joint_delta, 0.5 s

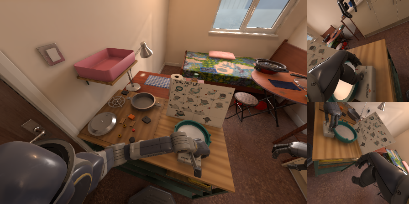R joints 83 60 -54 75 85 -99 -67, 415 -477 182, 0 0 -100, 64 77 1, 34, tips 15 23 124, 24 71 125, 6 72 125, -10 41 66, -21 39 60. L joints 5 31 -67 100 23 -68 10, 364 -147 93, 5 -8 -100, -49 87 -10, 24, tips 15 -26 124, 24 -65 125, 6 -65 125, -10 -42 56, -22 -42 51. Torso joints 611. Base. Camera 112 21 676, 69 21 -69, 30 -96 0

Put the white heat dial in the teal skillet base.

R500501500500501499500500t500500500i500500500m500500500r500500500l500500500 L509482490486490525490485t501485496i499507498m501507498r500500500l501501501
